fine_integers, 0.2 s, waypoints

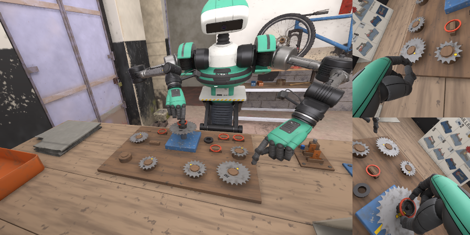R 485 -137 119, 2 2 -100, 94 33 2, 24, tips 15 19 125, 15 71 126, 6 45 63, -10 43 56, -22 42 51. L 596 185 62, 0 0 -100, -57 82 0, 0, tips 33 -78 94, 29 -110 121, 6 -40 64, -10 -38 59, -22 -37 54. Base. Camera 1054 43 421, -85 -31 -43, -29 95 -10
48484,-13689,11933,18138,25646,469,2372,1456,1921,12450,1463,7136,12552,642,4450,6294,-1038,4310,5572,-2201,4204,5100,59591,18505,6190,-9359,29985,-58,0,3262,-7823,9430,2872,-10962,12125,565,-4031,6426,-994,-3784,5862,-2192,-3703,5435,0,0,0

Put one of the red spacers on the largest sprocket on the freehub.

48506,-13694,11865,18112,25697,428,874,1609,3248,12246,1602,6008,12331,645,4455,6290,-1014,4257,5591,-2113,4062,5218,59536,18449,6224,-9334,30020,-131,0,3261,-7817,9427,2865,-10996,12128,569,-3969,6442,-1005,-3739,5919,-2168,-3706,5434,35,-30,4
